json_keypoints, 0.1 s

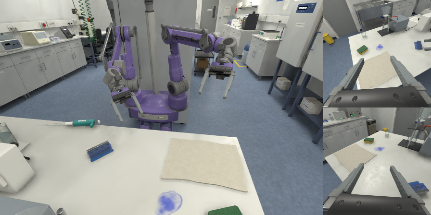R 456 14 152, 67 59 -46, 60 -79 -13, 80. L 426 339 264, 79 -29 -54, -36 -93 -2, 80. Camera 995 244 528, -85 -15 -51, -17 99 -2
{"right": {"points": [375.8, -55.8, 207.1, 425.6, 53.8, 158.2, 485.9, -24.9, 145.4]}, "left": {"points": [331.7, 373.9, 329.1, 408.2, 292.2, 263.1, 444.6, 385.3, 265.5]}}

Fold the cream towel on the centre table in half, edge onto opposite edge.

{"right": {"points": [371.6, -13.9, 197.2, 426.9, 79.1, 137.3, 465.4, 33.3, 131.8]}, "left": {"points": [339.8, 402.5, 291.4, 415.9, 335.9, 220.2, 441.1, 390.3, 221.6]}}
